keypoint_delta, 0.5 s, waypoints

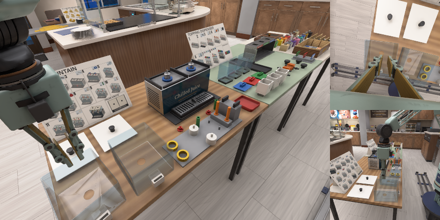R -287 369 295, 1 100 1, 73 -1 69, 20. Base. Camera 558, -4 61 79, 100 6 0

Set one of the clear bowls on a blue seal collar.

R451529413499499497497500498 B500500500
